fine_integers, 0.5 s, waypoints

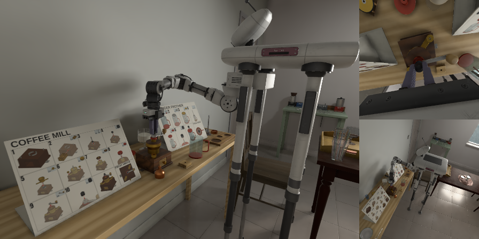R 484 403 187, -1 0 -100, 0 -100 0, 18. Base. Camera -182 1087 490, 57 -78 -24, -80 -60 3
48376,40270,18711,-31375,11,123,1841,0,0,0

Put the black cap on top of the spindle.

48383,40264,18355,-31379,-6,147,9,-50,19,2
